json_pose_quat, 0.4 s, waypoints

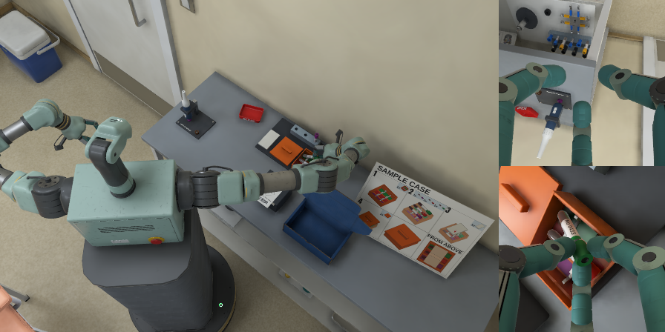R 359 -647 61, 36 42 -83, -56 -61 -55, 12, tips 0 -15 146, 12 7 146, -11 6 146. L 422 236 184, 12 -40 -91, 19 91 -38, 33, tips 0 25 147, 21 -12 146, -21 -12 146. Base. Camera -481 -303 1533, 49 -3 -87, -6 -100 1
{"right": {"position": [0.359, -0.647, 0.061], "rotation": [0.273, -0.893, 0.344, -0.095], "gripper": 0.012, "thumb": [0.000, -0.015, 0.146], "index": [0.012, 0.007, 0.146], "middle": [-0.011, 0.006, 0.146]}, "left": {"position": [0.422, 0.236, 0.184], "rotation": [0.077, 0.079, 0.973, -0.200], "gripper": 0.033, "thumb": [0.000, 0.025, 0.147], "index": [0.021, -0.012, 0.146], "middle": [-0.021, -0.012, 0.146]}, "base": [0.000, 0.000, 0.000]}

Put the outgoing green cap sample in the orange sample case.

{"right": {"gripper": 0.015, "thumb": [0.000, -0.017, 0.146], "index": [0.015, 0.008, 0.146], "middle": [-0.014, 0.007, 0.146]}, "left": {"position": [0.423, 0.236, 0.184], "gripper": 0.034, "thumb": [0.000, 0.025, 0.146], "index": [0.022, -0.012, 0.147], "middle": [-0.021, -0.012, 0.147]}}
